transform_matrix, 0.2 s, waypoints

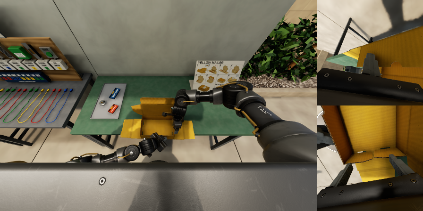R 428 -120 87, -5 0 -100, 100 3 -5, 98. L 341 -45 63, 42 -51 -75, 77 64 0, 0. Base. Head 0 56. Camera 119 0 811, 56 0 -83, 0 -100 0
right matrix: -0.026 0.998 -0.049 0.428 1.000 0.026 0.000 -0.120 0.001 -0.049 -0.999 0.087; gripper: 0.098
left matrix: -0.474 0.772 0.423 0.341 0.577 0.635 -0.513 -0.045 -0.665 0.001 -0.747 0.063; gripper: 0.000
base: 0.000 0.000 0.000
head: -0.001 0.978

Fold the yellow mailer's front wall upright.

right matrix: -0.035 0.999 -0.023 0.425 0.999 0.035 0.000 -0.118 0.000 -0.023 -1.000 0.077
left matrix: -0.472 0.772 0.425 0.343 0.574 0.636 -0.516 -0.046 -0.669 0.001 -0.744 0.063
